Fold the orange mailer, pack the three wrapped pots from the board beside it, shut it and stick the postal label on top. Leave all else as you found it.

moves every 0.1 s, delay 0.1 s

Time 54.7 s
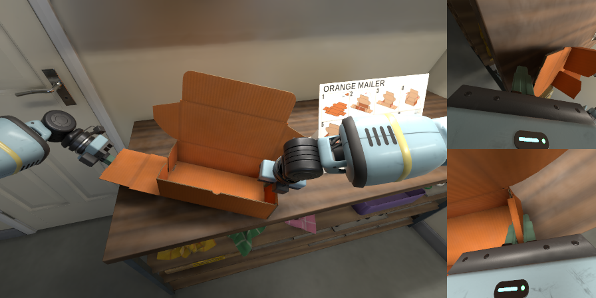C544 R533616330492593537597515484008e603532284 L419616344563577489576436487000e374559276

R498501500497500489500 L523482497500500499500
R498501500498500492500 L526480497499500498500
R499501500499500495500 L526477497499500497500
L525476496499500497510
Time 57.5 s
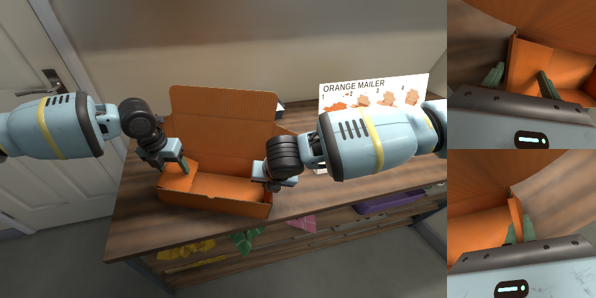C544 R532616330505594535599501483008e593529289 L461609338517598514597486481069e388543290

L495521507513498507473
L492514506510498505500
L492507505507499503460
L490504504504500502460
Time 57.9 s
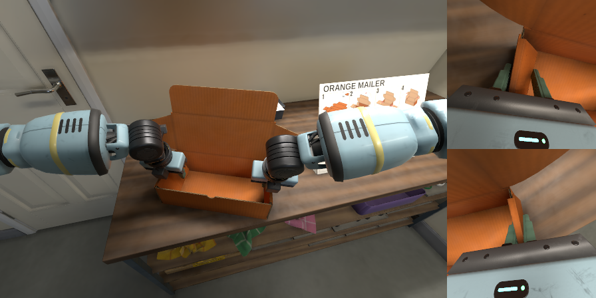C544 R531616330505594535599501483008e593529288 L458616341506594533598500482029e389546290

L492501502501500500490
L497501500500500500492
L500501500500500500494
L499500500500500500482
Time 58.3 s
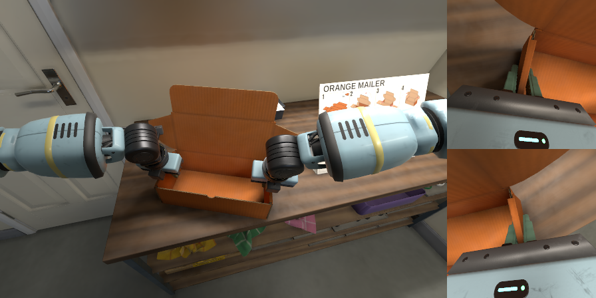C544 R532616330505594535599501483008e594529288 L456617341506594534598500482009e387546289

hold
hold
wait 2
R501491502499499499500 L501489499499499500500
R502482505499497499500e503486496 L502480496499497500500
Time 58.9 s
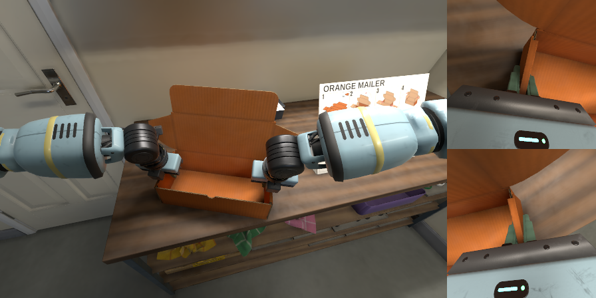C544 R532615330505594534599501484008e594528288 L456615341506594533599500483009e387545288

R507483513500492499500 L506481490500492500500
R510492519500487499500 L509491483500487500500
R511500523499485499500 L512499480500485500500
R510500525500485499500 L513499480501484500500
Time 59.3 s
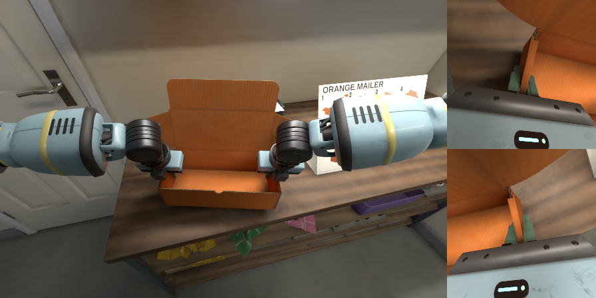C544 R535611337500594534600501498008e597527286 L458612336501594534600500497009e388544290

R508500524500485499500 L514499479501484500500
R507500523500485499500 L516499479500485500500e518499511
R506501522500485499500e499505502 L517500479500485500500e519499511
R504502522500485499500e497505503 L518501479500485500500e521501511
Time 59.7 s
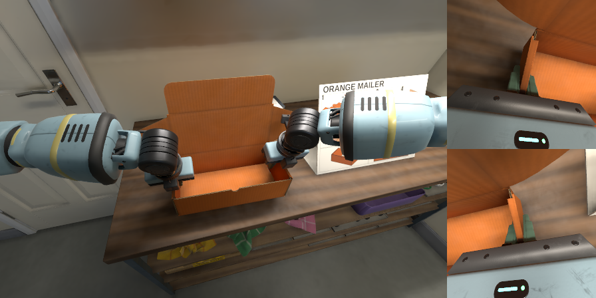C544 R539610348490594533597501525008e600530285 L465611326491594533597500525009e396544294

R502506519500488499500e495508504 L516506483501488500500
R501515512500491499500e495513505 L512514487500492500500
R501516507e494510505 L507515493500496500500
R500513502 L502512498
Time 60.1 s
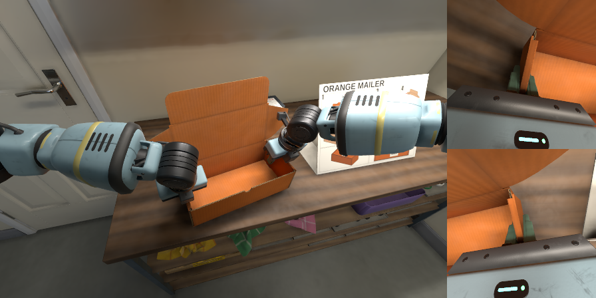C544 R539614353485594532592501539008e599533286 L470615320487594531592500539009e403546297

R500506500 L501506500
R500503500500501499500
hold
hold
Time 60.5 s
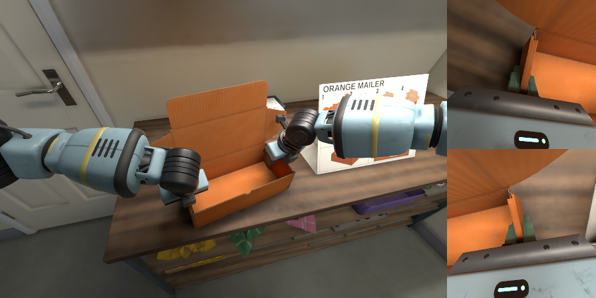C544 R539616354486594532592501539008e599535287 L470617321487594532592500539009e404548298

R499508500499501499507 L500507500500501500507
R499513500499500499500 L500513500
R499518500 L500517500
R499521500 L500518501
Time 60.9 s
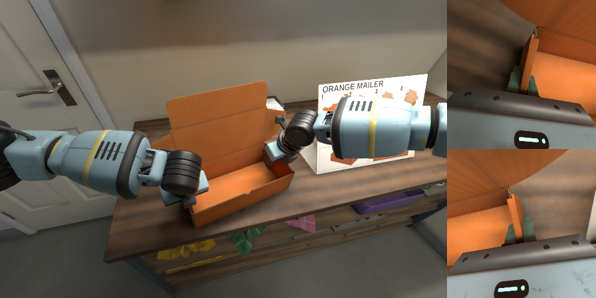C544 R539617355486594532592500540009e598536288 L470619321487594532592500539009e404550298

R499519500 L500517501
R499518500 L499518501500501500500
hold
R499516500 L499516502
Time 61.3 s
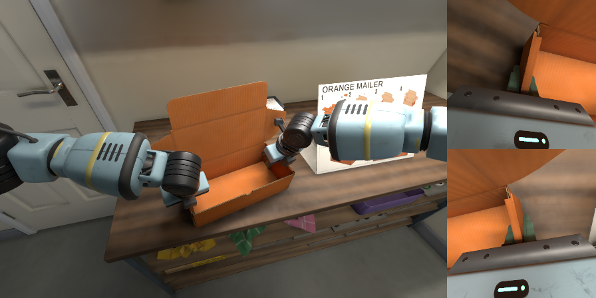C544 R539619355486594531592500540009e598538289 L471620321487594530592500540009e404550299

hold
R499516500500501500517 L499516502501501501517
R500516501501501498500 L498516502501501503500
R502516501502500496500 L496516501500501505500
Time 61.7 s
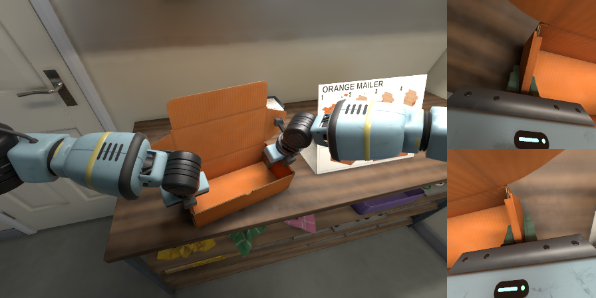C544 R539619355486594531592500540019e598538289 L471620321487595530592500540017e404550298

R502515502503500495500 L495515501500501506500
R502515502503501496500 L494515501500500507500
R501514502503501497500
hold
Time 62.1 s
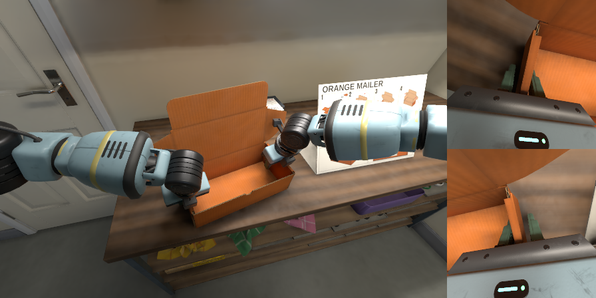C544 R540619355491594533592495540026e596537289 L470620320484595527592505539026e405550299

hold
hold
hold
R499513501501501500500 L497513503
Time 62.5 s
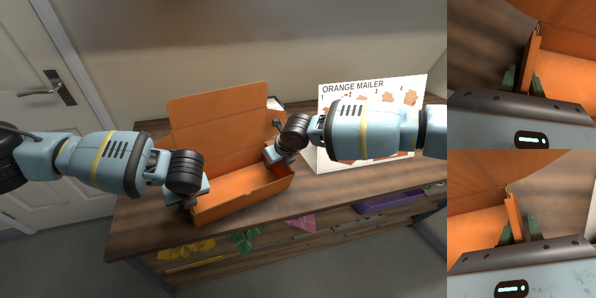C544 R540619355492594533591494540026e596537290 L470620320484595527592505539026e405550299

R498506500500501503500 L498506503503500501500
R497499500500501505500 L500500504504500498500e497497499
R497503500 L499504504
R499509501e498501501 L498510502503499501500
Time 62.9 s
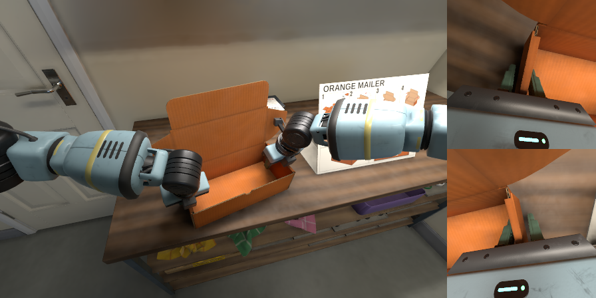C544 R540618354488594531592499540026e597537288 L470619320486595529592501539026e404549298

R500514501501500499500 L497514500501500502500
R501516501501500498500 L497517500500500503500
R502516501502500497500 L496517499500500505500
R503515501502501496500 L495516499500500506500
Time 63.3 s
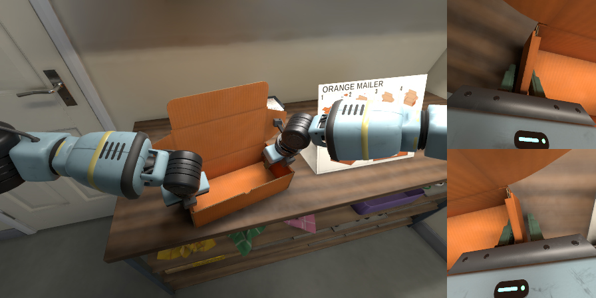C544 R540620355489594532592497540026e597537289 L471620321486595529592502539026e405550299

R502515501 L495516500500500506500
R501515501502500499500
L496515501
hold
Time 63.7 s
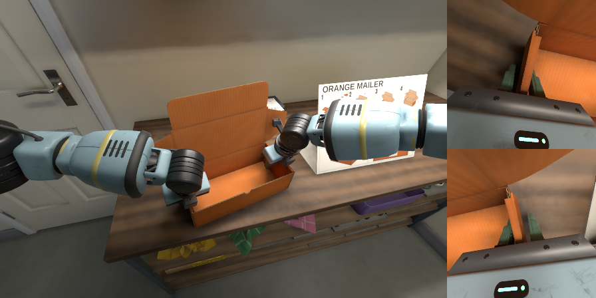C544 R540620355492594533591494540026e596536290 L470621321483595527592505538026e406550299

hold
R500512501502501500508 L497513501503500503508
R498501500500501503500 L499501502504500500500
R496489499499501506500 L501490503505500497500
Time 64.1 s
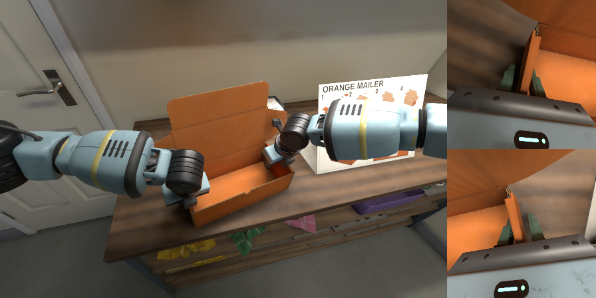C544 R540619354490595531592496540034e596536288 L470620320484595527592504539034e405550298

R497487500501500505500 L501488503505500497500
hold
hold
hold
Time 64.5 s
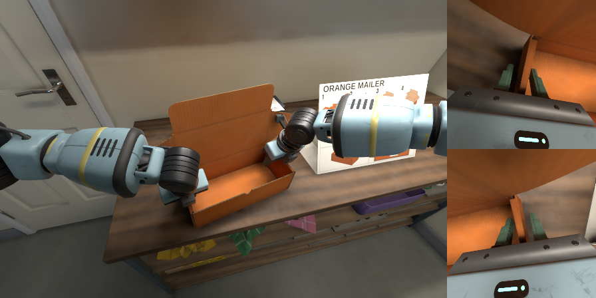C544 R539615354486594532592500540034e598535287 L470617320487594531592500539034e403548297

hold
hold
hold
hold
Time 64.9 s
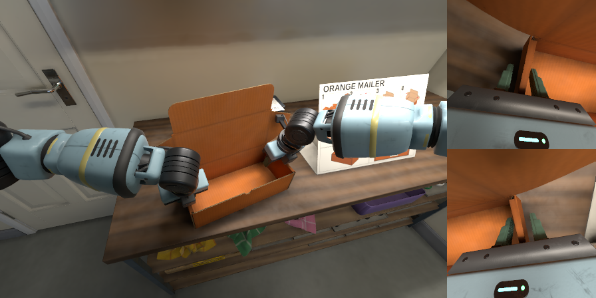C544 R539615354486594532592500540034e599535287 L470617320487594531592500539034e403548297

hold
R500502500
L500502500
R500502500
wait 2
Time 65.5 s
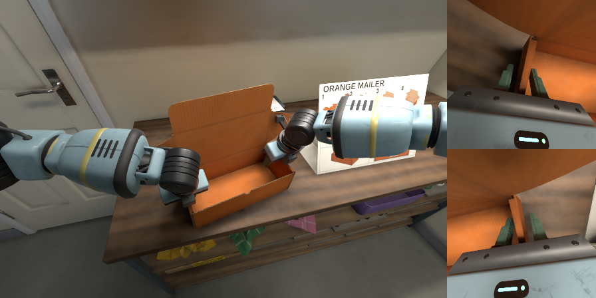C544 R539616354486594532592500540034e599535287 L470617320487594531592500539034e403549297

R500486500 L500486499e500489500
R500470500 L500471500e499480500
R500453500500501501500e505475494 L500454500e496474498
R502446496499501500510e507471490 L497447497e493472496
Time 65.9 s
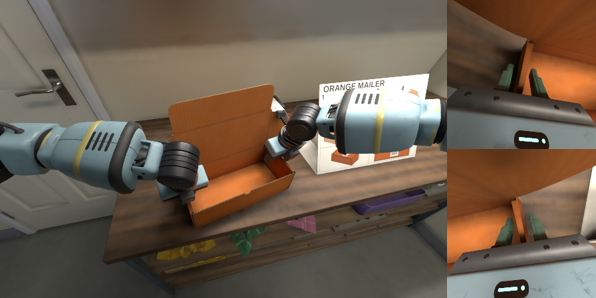C544 R539608354486594532592500540034e600529285 L470609320487594531592500539034e402542297

R510448482501503500500e519470480 L484450491498506499500e476473486
R520463465502507500518e531476472 L469463482495513499506
R529469457503510501500e539478463 L458468476493517499500
R534475455504511501521 L454473473492518499504
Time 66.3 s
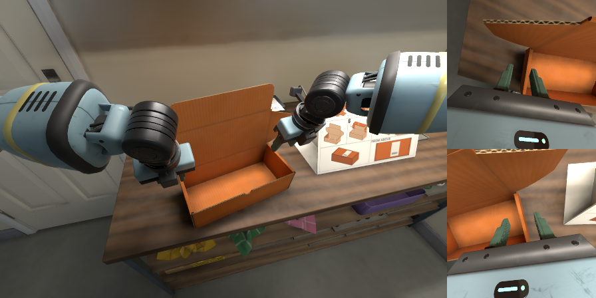C544 R545588344488593535594499533059e611518274 L461589315492595529596500527040e387532288

R539479458505513501500 L454475473492518499500
R542483460505516501528e542512456 L456477474492518499500
R538485460505517501500 L465481480494514499500
R531489461505517501517e529519463 L476488486496509500500
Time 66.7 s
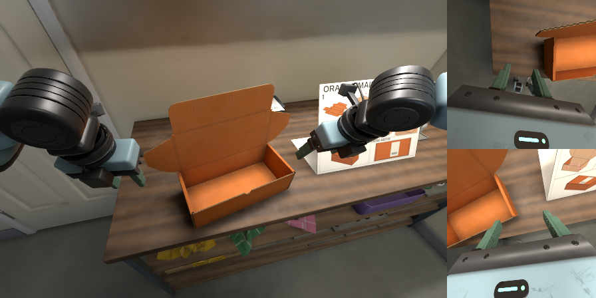C544 R562579326495589544599499513100e629520255 L442578304500598520600500501045e368532270

R520492468505514501500e520515472 L488495493498505500500
R510496475503509500500
R504498486501505500500
hold
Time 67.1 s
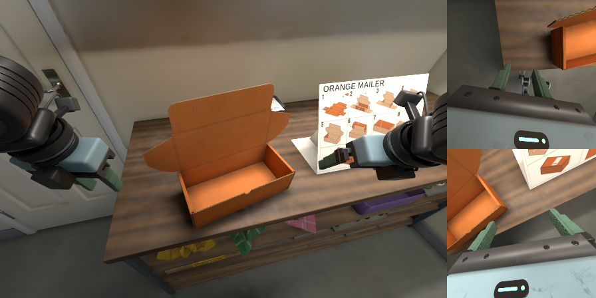C544 R569575314501586550600500497110e634524246 L438576302502598518600500494045e366532266

hold
hold
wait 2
R500499500 L499500500
L499499500
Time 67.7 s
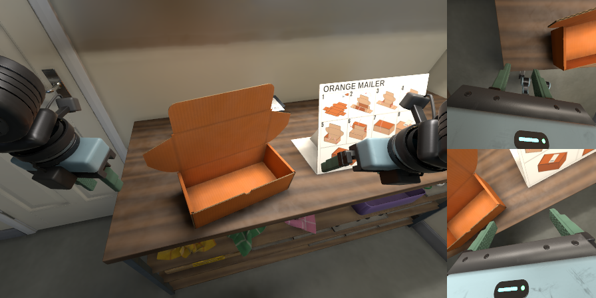C544 R569575312502587550600500495110e634524246 L438576302501598518600500495045e366532266

hold
hold
hold
R499500500 B500499500
B500498501
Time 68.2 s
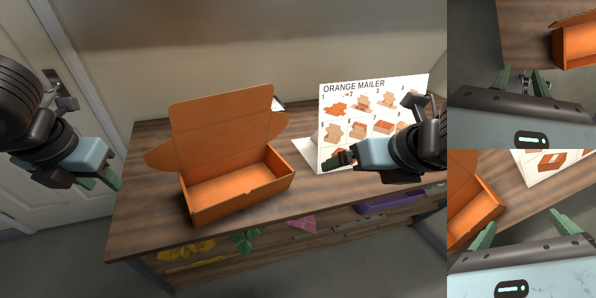C544 R569575312502587550600500495110e634524246 L438576302501598518600500495045e366532266

B501496501
B501494501
B501492502
B502490503
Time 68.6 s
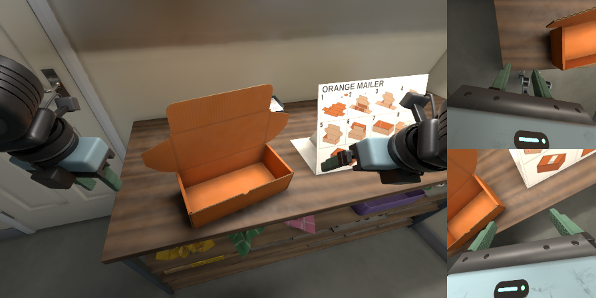C544 R569575312502587550600500495110e634524246 L438576302501598518600500495045e366532266

B502488503
B502487503
B502485504
L500500500 B503483505
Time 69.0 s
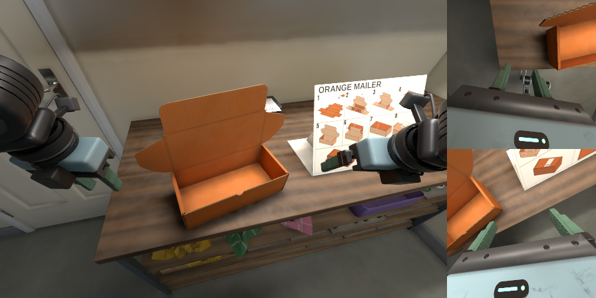C544 R569575312502587550600500495110e633524246 L438576302501598518600500495045e365532266

B503480505
B504479505
B504478506
B504476507
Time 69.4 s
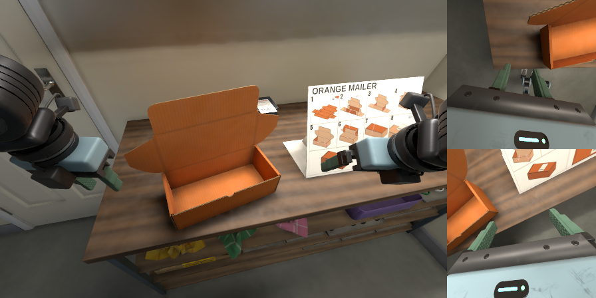C544 R569575312502587550600501495110e633524246 L438576302501598518600500495045e365532266

R500500500 B504474507
B505472507
B505471508
B505470508
